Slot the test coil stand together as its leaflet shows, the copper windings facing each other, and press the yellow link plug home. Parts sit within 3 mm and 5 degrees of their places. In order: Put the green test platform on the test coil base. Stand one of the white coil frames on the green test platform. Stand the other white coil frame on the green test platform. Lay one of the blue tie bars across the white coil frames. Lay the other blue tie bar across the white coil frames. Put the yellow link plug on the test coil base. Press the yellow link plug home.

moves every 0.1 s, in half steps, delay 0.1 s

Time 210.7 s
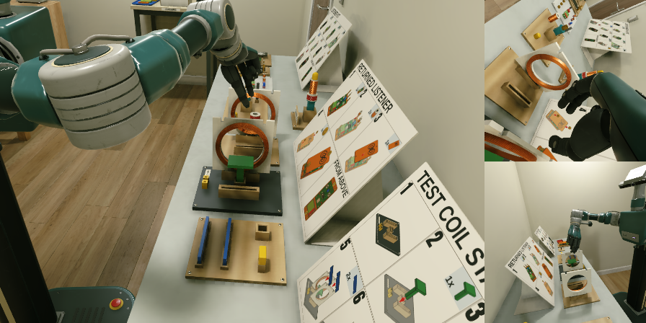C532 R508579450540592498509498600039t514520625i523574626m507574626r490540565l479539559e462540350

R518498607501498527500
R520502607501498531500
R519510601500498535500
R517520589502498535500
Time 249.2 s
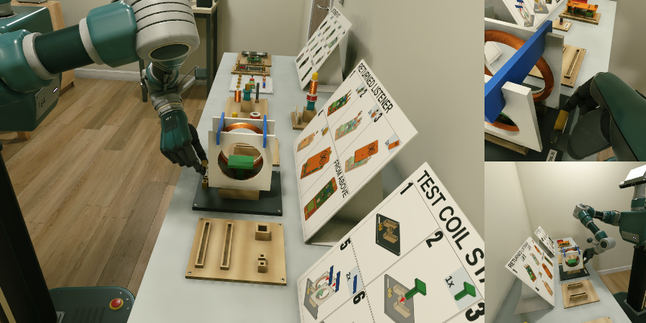C532 R483615429552585496493499400014t515526624i515566625m506545563r490542556l478541551e471530395

R503500503504500505500
R503502503504500507500
R501504502504498505500
R499506502
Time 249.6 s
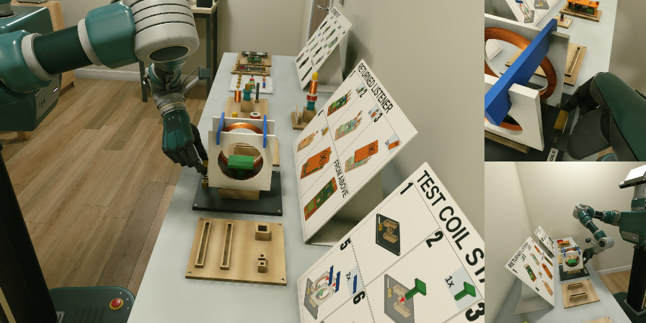C532 R484616429549587498493502400014t515526624i515566625m506545563r490542556l478541551e471530393

R498506501
R499506502
R499508502
R499508502
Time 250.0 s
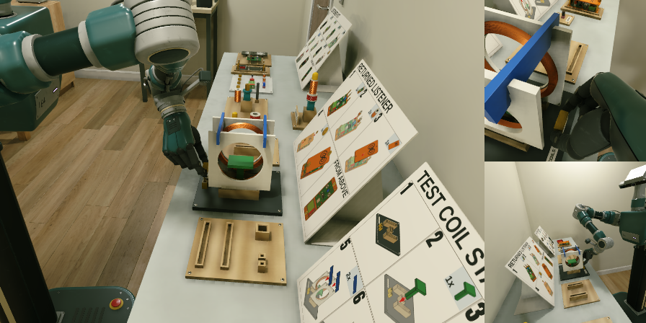C532 R484617430549587499494502400014t515526624i515566625m506545563r490542556l478541551e471531392

R496506501
R496506501t499513497m500500499r500501500
R498506501
hold
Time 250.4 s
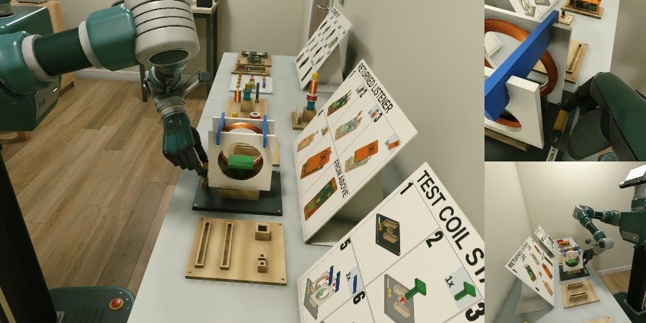C532 R484618430549587499494502400014t516526624i515565625m506545563r490542556l478541551e471531393

hold
R496508501t499517496i502486496m500500501
R496510501t501526491i504477491l500500501
R496514501t502531489i505472489
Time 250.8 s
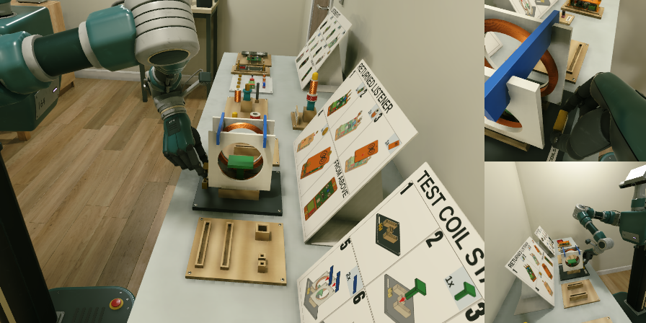C532 R484618430550587499494502400014t516526624i515565625m506545563r490543556l478541551e471531392

R498520501
R498524501t501531489l501500500
R496528501t502530489i505472489
R495528504
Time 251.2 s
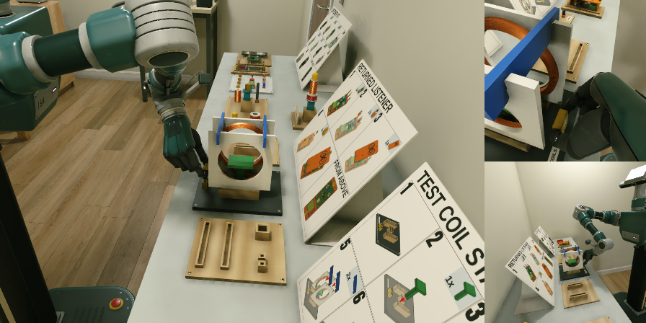C532 R485619429550586499494502400013t517527624i515565625m507545563r490543556l478542551e471532393

R497530503
hold
R499514502501500502500
R499510502
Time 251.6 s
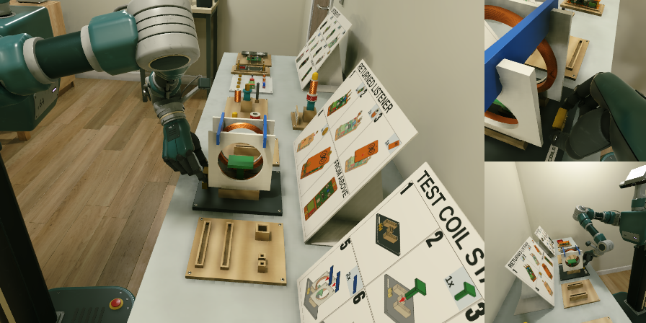C532 R484621429550587499494502400013t518527624i518566625m507545563r490543556l478542551e472534394

R499504502
R499498502
R499496502
R499496502
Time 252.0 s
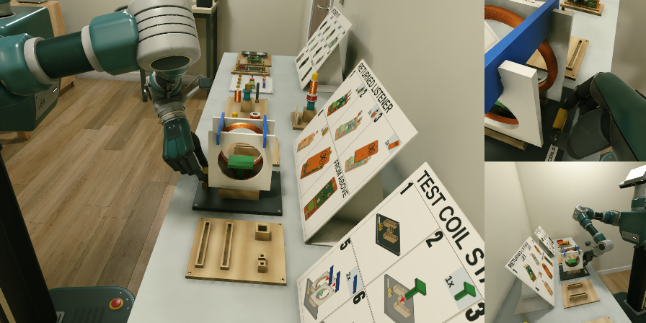C532 R484621429549587499494502400013t518527624i518566625m507545563r490543556l478542551e472534393

R499496502
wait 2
Rt501515496i501484495
Rt501500500i500499500
Rt500499500i500501500
Rt500499500i501501500
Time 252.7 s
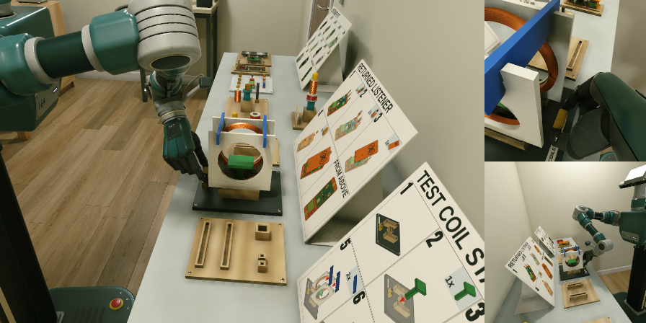C532 R484621429549587499494502400015t517526624i517567626m507545563r490543556l478542551e472533393

Rt500498500i501501500
Rt500498500i501502500
Rt500497500i500502500
Rt500498500
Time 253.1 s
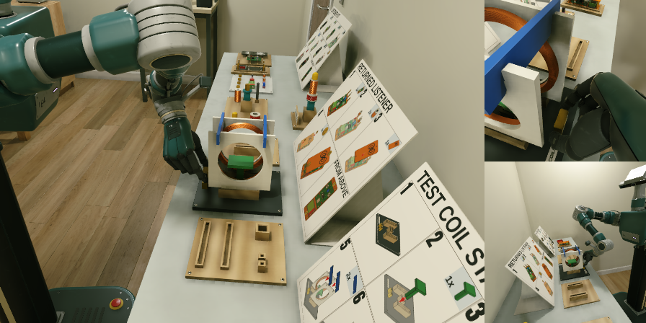C532 R484620429549587499494502400018t517524624i518570626m507545563r490543556l478542551e472533393

R499498502499500502500i499500500m500499504r500499502l500499501
R499494502498500507500t499499500i498500500m500500506r500498506l500498505
R501492502499502511500m500500506r500499505l500499504
R501492502498502513500m500500506
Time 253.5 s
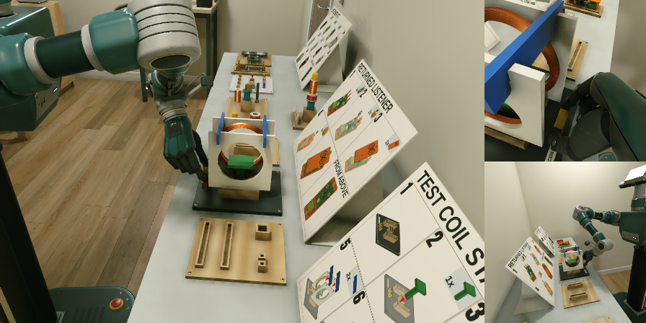C532 R484620430546589498494501400020t516522624i516571626m507544568r490541560l478540554e472533393

R501492502t499500500m500499505r500500502l501500502
R501496502499500504500i499500500m500500502r500500502
R499498502m500500502r500500502l500500502
Rr500500502l500500502
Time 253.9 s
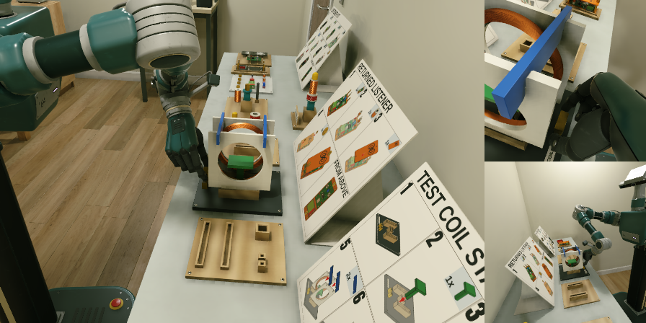C532 R485619430541591497493500400020t516522624i515571626m507544573r490541563l479540557e471532391

hold
Rt499505500i500493500r500499502l501499502
R496500501
R496500501498498499500i500496499
Rt500501500i500499499
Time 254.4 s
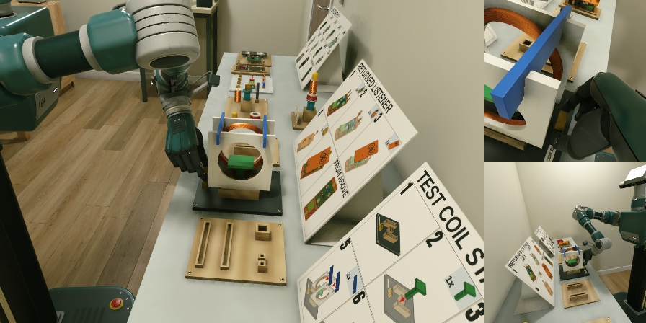C532 R484619429541591497493500400015t515525624i515568626m507544574r490540566l479539560e471532391

Rt501512497i502484496m500500499r500500499l500500499
Rt503525492i505472490m500500497r500500497l500500497
Rt504533487i507463484l501500497
Rm500500497r500500497
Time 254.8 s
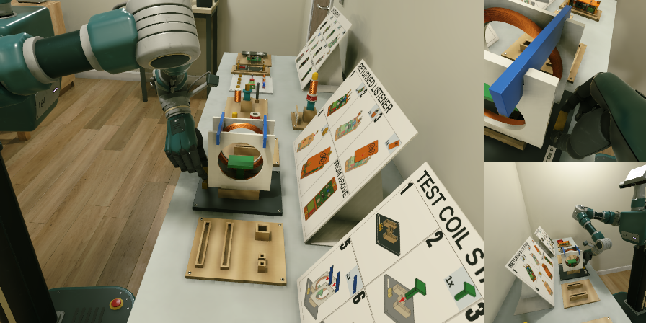C532 R484619429541591497494499400013t516527624i517566626m507544572r490540564l479539558e471532392

R499500502m500500497r500500497l501501497
R499502502t503533486m500500497
R499506502m500500497r500500497l500500498
R499510502m500500497r500501497l500500498
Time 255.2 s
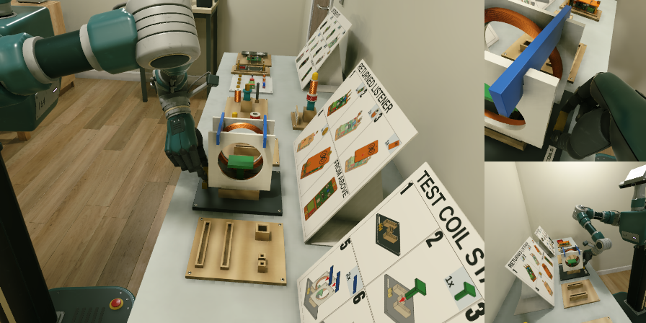C532 R484619429541591497494499400012t515528624i515566625m507544569r490540561l479540555e471532392

R501512502
R501516502m500500497r500501498l500501498
R501518502
R499518502
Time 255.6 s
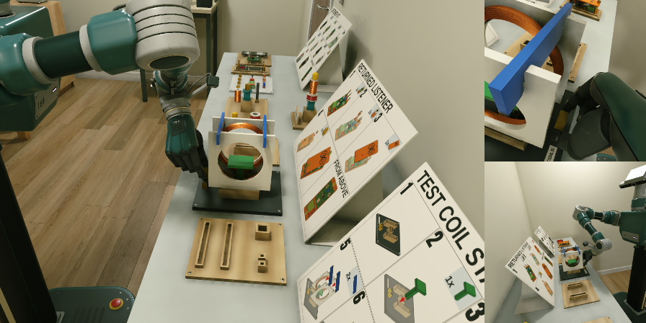C532 R485620429542591497494499400012t515528624i515566625m507544566r490541558l479540553e472533392

R501518502501500502500t503532487m500501498r500501499l500501499
R499514502
hold
Rr499501499l500501499
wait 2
R499510502
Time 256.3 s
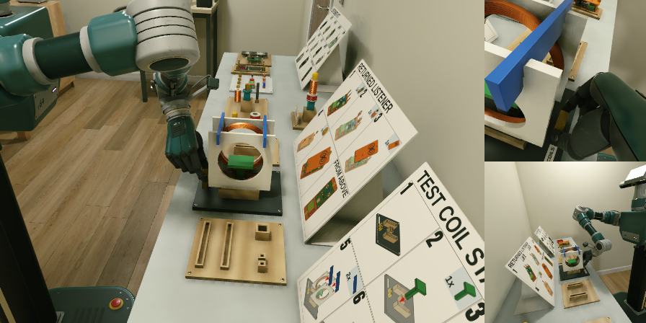C532 R484621429542591497494499400013t515528624i515566625m507545563r490543556l478542551e472534392

R499506502
R499504502
R497500503
R497498503
R497498503
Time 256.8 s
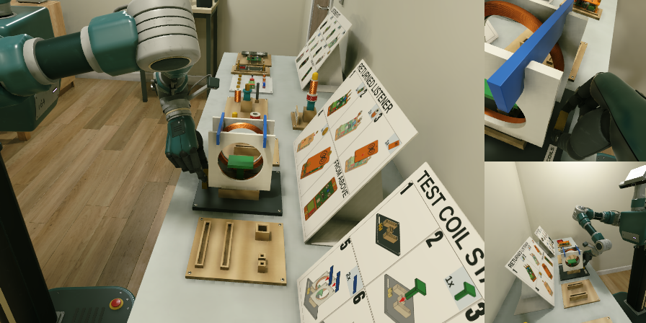C532 R484620429541591497494499400013t515528624i515566626m507545563r490543556l478542551e472534392

hold
hold
R497496503
hold
R497496503
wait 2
Rt501517495i503481494
R497498503t500501500i500499500
Rt500499500i500501500
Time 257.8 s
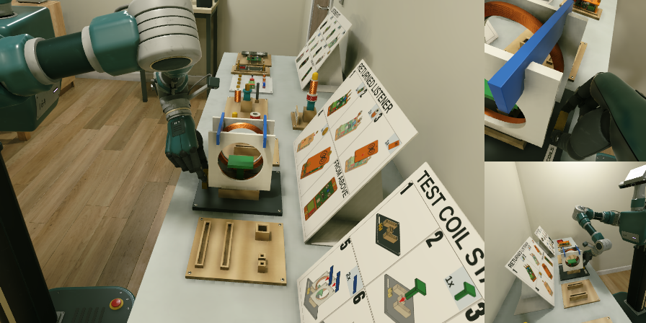C532 R484620429541591497494499400013t515528624i515566626m507545563r490543556l478542551e472533392

Rt500499500i500501500
Rt500498500i500501500
Rt500497500i500501500
Rt500492500i500507499m500499504r500499504l501498503
R496498501t500490500i501511499m500499506l500499503
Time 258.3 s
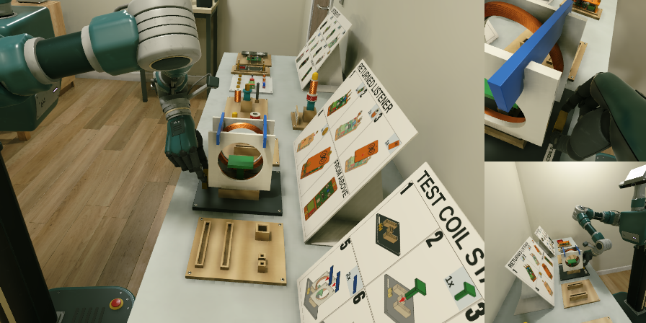C532 R484620430541591497494499400018t515525624i514570626m507545563r490543556l478542551e472533392

R490492501i500508499m500500506r500498507l501498506
R482484501i500503500m499500506l500499504
R468468503m499500505r500501503l500500503
R456452504m500500504r500500502l500500502
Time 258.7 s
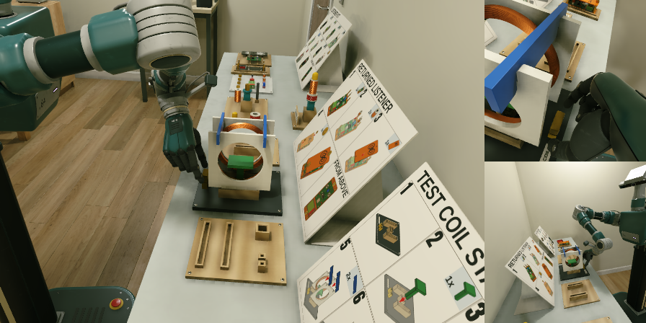C532 R483619430541591497494499400031t515515624i515579625m507544570r490541563l478540556e471532392

R445432503m500500502r500500502e484452501
R438422503r500499502
R440422503t500501500l501500501e473440501
R449432504e467432507
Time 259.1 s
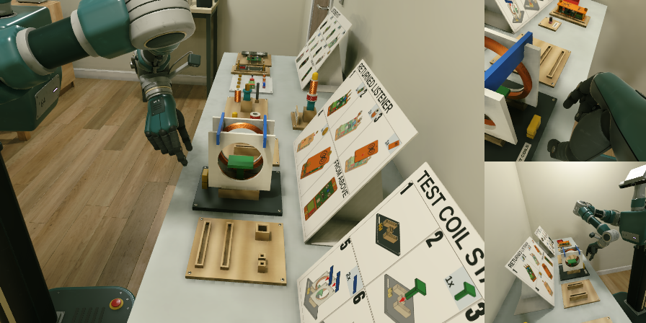C532 R474608430541591497494500400032t515515624i515579625m506544574r490541565l478540558e468523392

R466452504e471444508
R478470504
R490486501
hold
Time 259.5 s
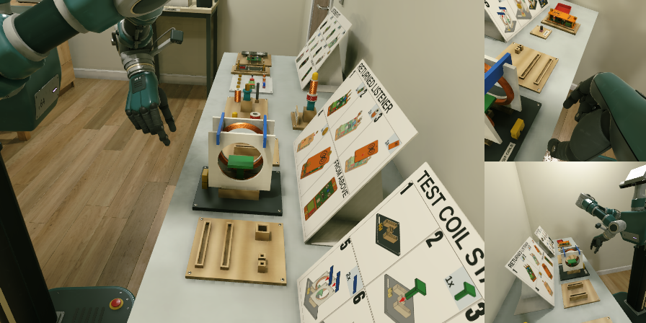C532 R465595431541591497494500400031t515515624i515579625m506544574r490540566l479540559e463513393

hold
R497500503
hold
hold
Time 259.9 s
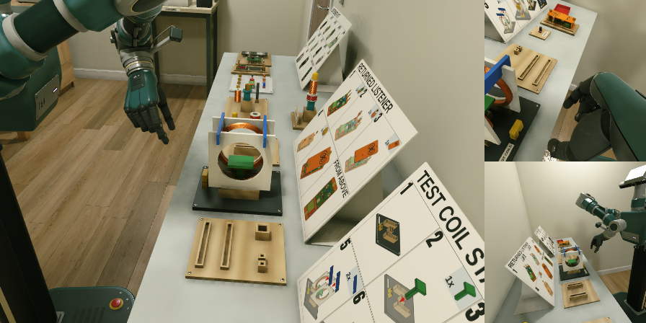C532 R464595431541591497494500400031t515515624i515579625m506544574r490540566l479540559e463512393

hold
hold
hold
hold
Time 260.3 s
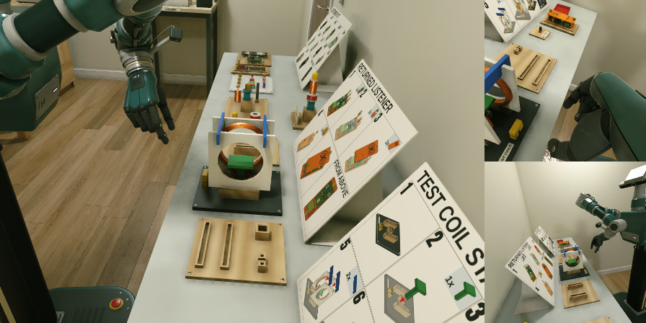C532 R464595431541591497494500400031t515515624i515579625m506544574r490540566l479540559e463512393

hold
hold
hold
hold
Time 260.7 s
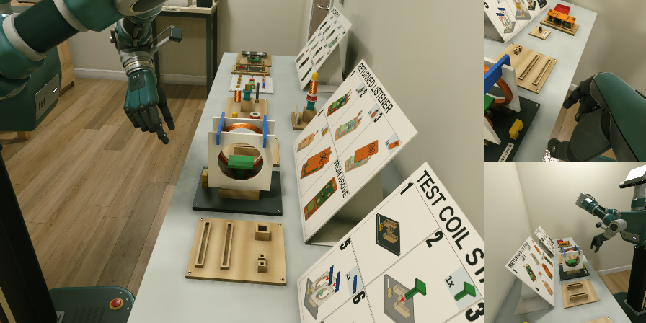C532 R464595431541591497494500400031t515515624i515579625m506544574r490540566l479540559e463512393

done
